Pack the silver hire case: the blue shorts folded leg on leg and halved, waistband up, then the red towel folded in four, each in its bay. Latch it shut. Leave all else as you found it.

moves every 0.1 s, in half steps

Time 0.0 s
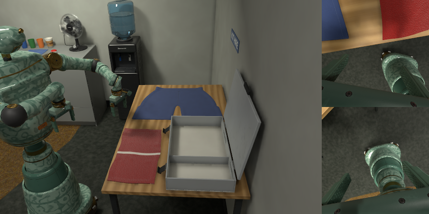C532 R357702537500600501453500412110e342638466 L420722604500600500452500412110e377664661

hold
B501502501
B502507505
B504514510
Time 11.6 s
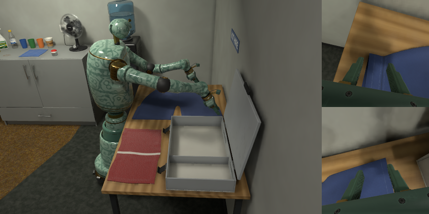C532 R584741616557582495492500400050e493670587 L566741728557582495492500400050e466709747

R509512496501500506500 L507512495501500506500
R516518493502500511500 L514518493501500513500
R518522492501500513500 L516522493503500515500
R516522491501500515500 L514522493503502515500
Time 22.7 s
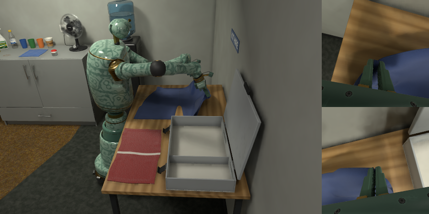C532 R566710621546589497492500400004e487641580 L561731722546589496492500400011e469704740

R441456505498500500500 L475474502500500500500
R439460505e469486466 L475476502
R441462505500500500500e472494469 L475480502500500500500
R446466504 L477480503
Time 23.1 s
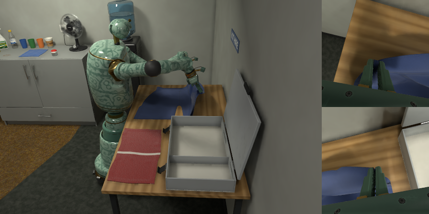C532 R553702622547588496492500400004e480637572 L556726723546589496492500400011e467708739

R447470506 L477482501500500498500
R448476504 L477486503
R456482504500500500500 L481488504
R473488502 L489492502
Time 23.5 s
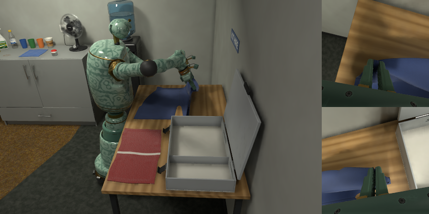C532 R544698622547588496492500400004e475635568 L552723723547588496492500400011e465711738

hold
hold
hold
hold
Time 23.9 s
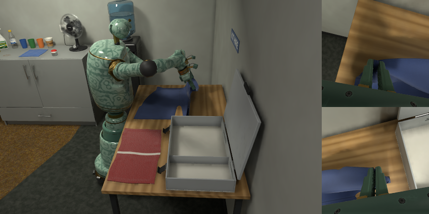C532 R543698622547588496492500400004e474635567 L552723723547588496492500400011e465711738

hold
L498498500
R498498502
hold
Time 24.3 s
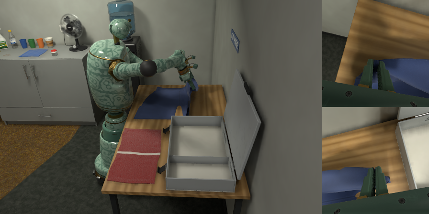C532 R543698623547588496492500400004e474635567 L552723723547588496492500400011e465711738

hold
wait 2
L498498500
B498501500
B489503500
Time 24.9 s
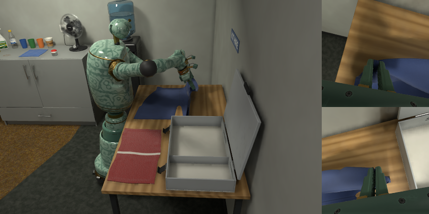C532 R543698623547588496492500400004e474635568 L551723723547588496492500400011e464711738

B475506500
B462509500
R490492500 B452511500
B445513500
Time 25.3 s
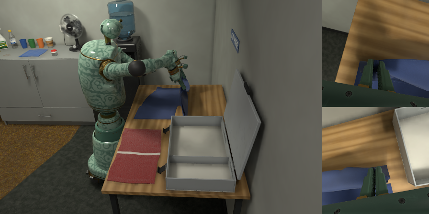C532 R525697624547588496492500400004e459635569 L533723724547588496492500400011e449711739

B441514500
B440515500
B442514500
B448512500
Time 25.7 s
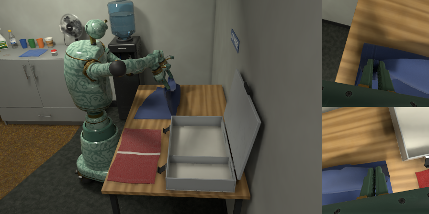C532 R499697626547588496492500400004e433635571 L507722727547588496492500400011e424711742

B458510500
B470507500
B484504500
hold
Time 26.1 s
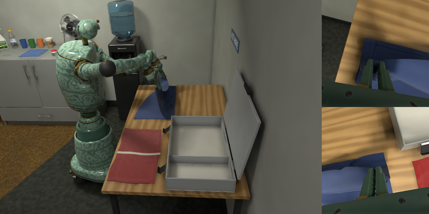C532 R488697627547588496492500400004e420635572 L496722727547588496492500400011e410711743

hold
hold
hold
hold
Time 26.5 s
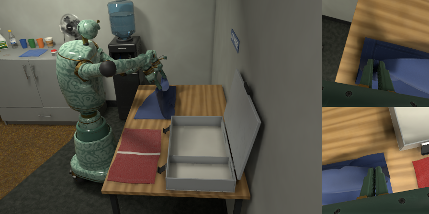C532 R488697627547588496492500400004e420635572 L497722727547588496492500400011e410711743

hold
hold
hold
hold
hold
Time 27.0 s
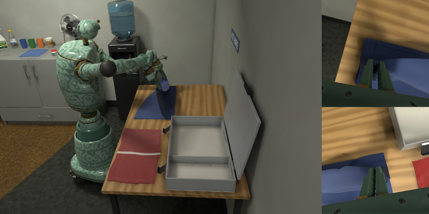C532 R488697627547588496492500400004e420635572 L497723727547588496492500400011e410711743

hold
hold
hold
hold
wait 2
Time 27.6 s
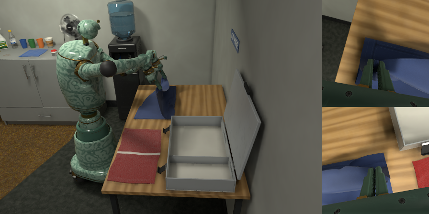C532 R489697627547588496492500400004e420635572 L497723727547588496492500400011e410711743

Re501510496
Re506536491
Re507550487
Re507554487
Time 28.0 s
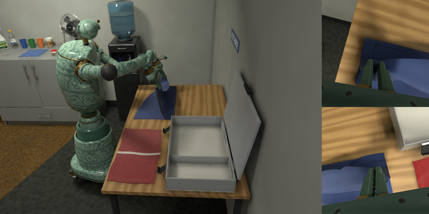C532 R488697627547588496492500400004e421641570 L497723727547588496492500400011e410711743

Re506554491 Le502500498
Re506554493
Re507550497
Re506550499
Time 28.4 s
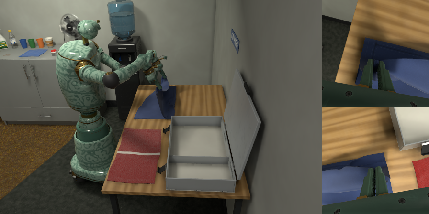C532 R488697627547588496492500400004e422652569 L497723727547588496492500400011e410711743

Re506550501
Re505548503
Re505548505
Re508550510
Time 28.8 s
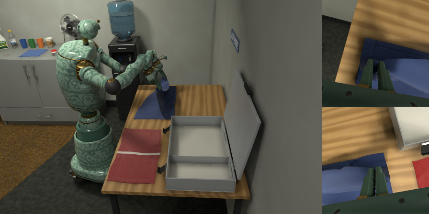C532 R488697627547588497492500400004e423663570 L497723727547588496492500400011e410710743

Re508550512
Re507550514
R496500499500498498500e502544511 L498498500500500498500
R488506499503496497500 L498502502499500494500
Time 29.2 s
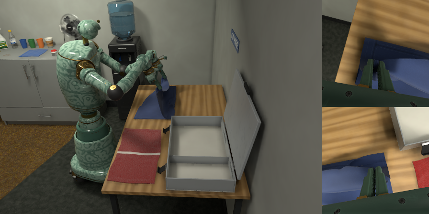C532 R488697627547588497492500400004e424673572 L497723727547588496492500400011e410711743

R482510500505494495500 L496506501498500489500
R475514501508492494500e467504472 L494508501497500485500
R473518502510490492500e461498466 L494508501498500483500
R471520502512490491500e453496463 L494510501498500481500
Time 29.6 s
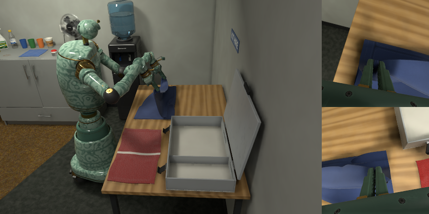C532 R485700627551586503497505400004e418675567 L496724727554584495492500400011e406716746

R469524501512490491500e449498462 L494512501499500479500
R469528503512488491500e447498463 L494512501499500479500
R469530503512486491500e444500465 L493512503497500479500
R469532503514486491500 L495514503497500477500
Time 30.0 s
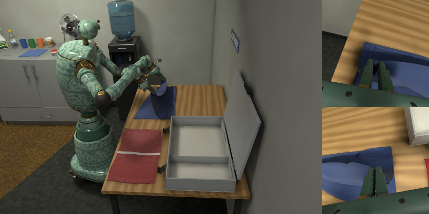C532 R477707628556581517508515401004e407675559 L495727727567574495492500400011e398722751

R467536503515488489500 L495514503497500477500
R467538503513488489500 L494514501497500477500
R469538503512488491500 L492514500497500477500
R471540502512488492500 L492514500499500477500
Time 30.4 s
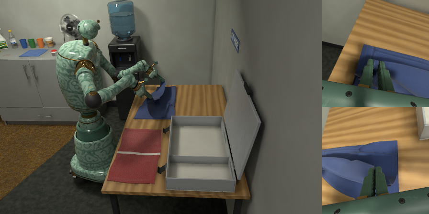C532 R471715629560574530518524405004e396672553 L494730728579561493492500400011e390727756

R473542502510490492500 L494512501499500477500
R473542502510490492500 L494512501499500477500
R475542502510490492500 L494512501499500479500
R479540501510492494500 L496512501498500481500
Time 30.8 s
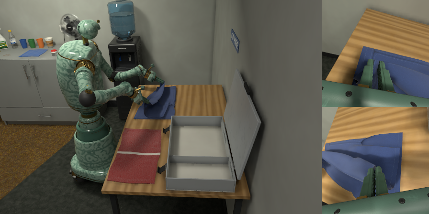C532 R466723629561569539525529408004e390668551 L492733728586550493492501400011e382730760

R482536500508492494500 L495510503498500483500
R484530500507494495500 L497508503497500487500
R485526503505494497500 L496506501498500489500
R491518502503496497500e492510498 L496504499500498492500
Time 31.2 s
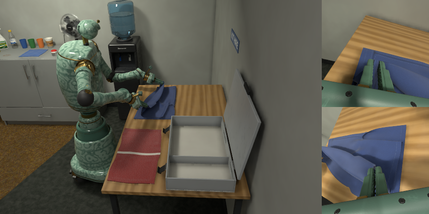C532 R461731629561564546532534411004e388667550 L492735728592539492492500400011e378732761

R496508499502498498500e492512500
Re494504499 L500498500
hold
hold
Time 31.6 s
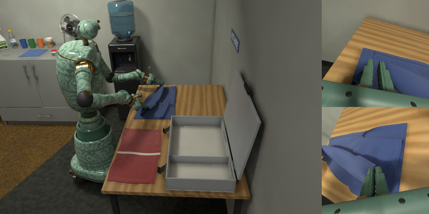C532 R461732629561563547533534412004e387669550 L491736728593537493493500400011e377732760

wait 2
R498500502
hold
R498500500
hold
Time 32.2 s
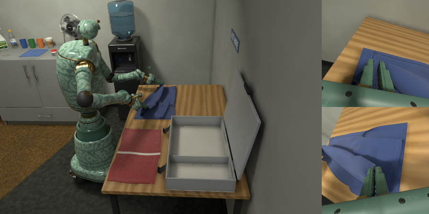C532 R461732629561563547533534412004e387669550 L492736728592537493493500400011e377732760

hold
hold
R508486500498502500500 L506488499
R518474500 L513476499
R525466499496504499500 L517470498
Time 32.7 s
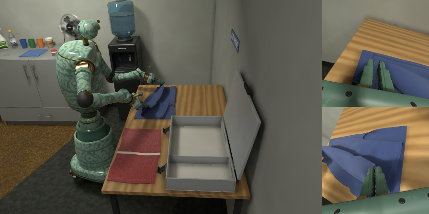C532 R463730629562563546532533411004e387669550 L493733728592537493493500400011e379732760

R525466498496504499500 L519472498
R527464498497504497500 L518470500
R530462496497506497500 L518468500
R531462497496506499500 L521468499
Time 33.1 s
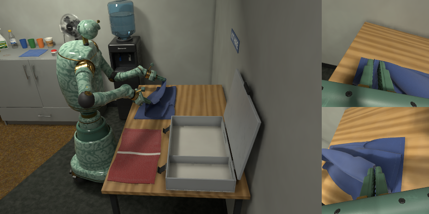C532 R469722629565564542529530409004e389670551 L497727727593537493493500400011e384730759

R533460497496506499500 L523468499
R536458496496506499500 L523468499
R536458496496506499500 L523468497
R537458498495506497500 L523470497
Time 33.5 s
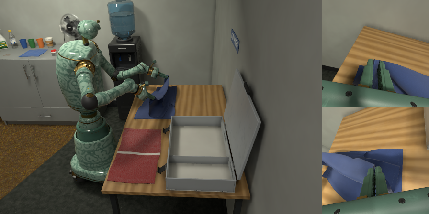C532 R477714628566565537525528407004e393675553 L502721727592537493493500400011e390727758

R540456497495506497500 L525470498
R544456496496506499500 L525470498500502500500
R544456496496508499500 L527472498e531476501
R546454496494508499500 L527472498e531476501
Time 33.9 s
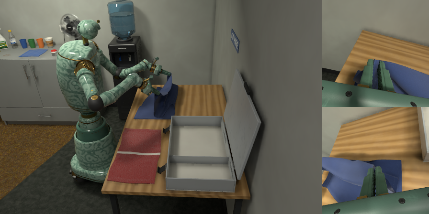C532 R486705627569565532521524405004e400679557 L508715727592538493492500400011e396722757

R548452497492508498500 L527474498
R550448495492508498500 L528474496
R552444496492510498500 L530474496
R556444496492510498500e555474529 L530476496
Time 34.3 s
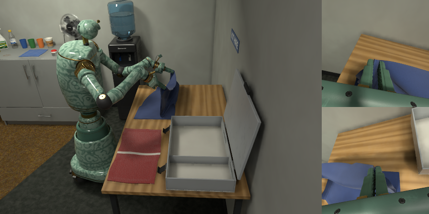C532 R497694626571566524515519403004e411680563 L514709726592538493492500400011e403718755

R559448495492510498500e551458526 L529478498
R557454494490512498500e546456525 L531480497
R553466494490512498500e541460526 L531486497
R553480494e533468524 L532496495
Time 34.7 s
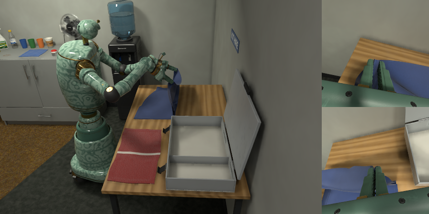C532 R508686626573567515509513401004e421672569 L521706726592538493492500400011e408712754

R551496493496504499500e526478520 L534504495
R550512495e522484519 L538514494
R550522497e520486519 L540526497
R546526496e515488516 L538532496
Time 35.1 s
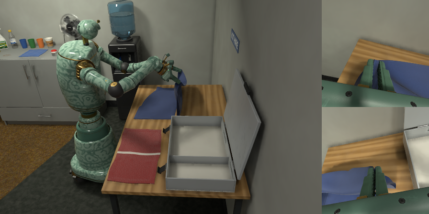C532 R519686625573567511506510401004e426667573 L529708725592538493492500400011e413707751

R538526496e511494513 L532530495
R526522496e506498508 L519520496
R511516498e502506502 L506514499
R487510501 L487504501
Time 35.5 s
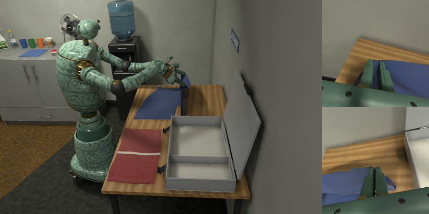C532 R527692624573567511506510401004e428667576 L535714724593537493493500400011e416703749

R469506503 L470498504
R456504502 L455494506
R448504503 L449494507
R448506504502500500500 L451496507
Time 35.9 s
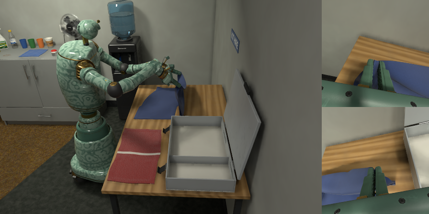C532 R519693625574567511506510401004e424667571 L527714725592537493492500400011e410711752

R450508505502498500500 L457498507
R452512505506494501500 L464502504
R454518504508490502500 L469504503
R456522502510488502500 L470508504
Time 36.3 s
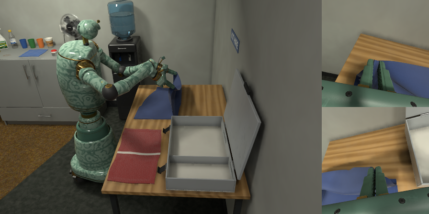C532 R509696626573566517510514401004e418668565 L519714726592537493492500400011e404716754

R456526502510488502500 L470512504
R456532504510488502500 L472516504
R458536505508488502500 L475518502
R460540503508490502500 L475520502
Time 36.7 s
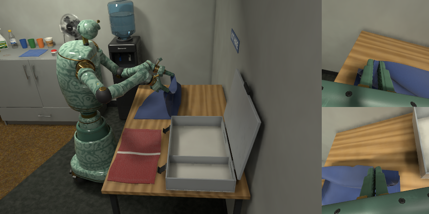C532 R500702626570566527518521404004e410670560 L513718726592538493492500400011e399721755

R460542503510490502500 L477520503
R460544503510490502500 L479524503
R460544503508490502500 L481524502e481512510
R462544504506490501500 L481524502e481510510
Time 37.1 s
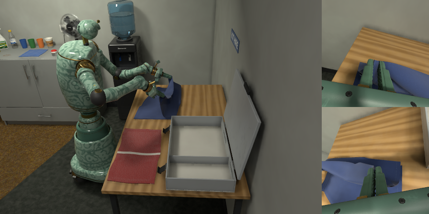C532 R491712627567565536524527407004e403670556 L508723726592537493492500400011e394724757

R464544504506490501500 L483526502
R465546502508492502500 L485526503
R465546502508492502500 L485526501
R467544503506492501500 L487524501
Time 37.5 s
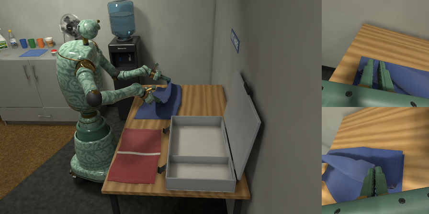C532 R484722627564563544530532410004e398670554 L505728727592537493492500400011e390726758

R470538504504492501500 L487522501
R481524502
R492508500502498500500 L498504500
L500500500
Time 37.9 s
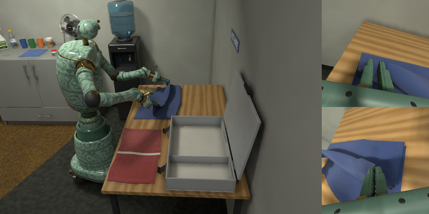C532 R480727628562563547533534412004e396671553 L504731727592537493492500400011e388727758

hold
R500498500
hold
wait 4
R491504502 L491500502
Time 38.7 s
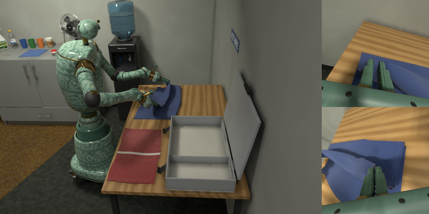C532 R480727628562563548533534412004e396671553 L504731727592538493492500400011e388727758

R483508502 L485502503
R475512501 L481504504
R473514500 L479504503500500502500
R473516502 L477508503
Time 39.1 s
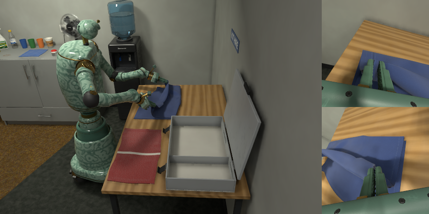C532 R476730628562563548533534412004e394670553 L500732727592538492492500400011e385729759

R471520502 L477510503
R469522501 L477510503
R469522503 L477510503502498502500
R471522502 L479512503
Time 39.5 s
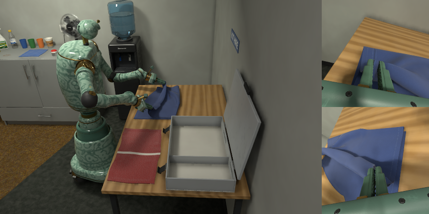C532 R470734628562563548533534412004e392670552 L496735728592539492492500400011e381731759

R473522500e486508497 L479514503500500502500
R477520501e484518498 L483512504
R479520501e480528499 L485510503
R483518502e479532501 L487512503
